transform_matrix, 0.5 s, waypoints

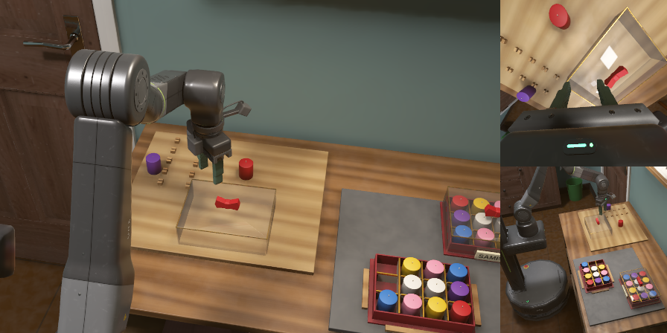R 610 -62 125, 0 0 -100, -71 -71 0, 50. Base. Camera -354 -319 1066, 72 12 -68, 18 -98 1
matrix: 0.709 -0.705 -0.002 0.610 -0.705 -0.709 -0.002 -0.062 0.000 0.003 -1.000 0.125; gripper: 0.050
base: 0.000 0.000 0.000

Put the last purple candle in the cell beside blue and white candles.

matrix: 0.710 -0.704 0.000 0.692 -0.704 -0.710 0.004 0.088 -0.003 -0.003 -1.000 0.118
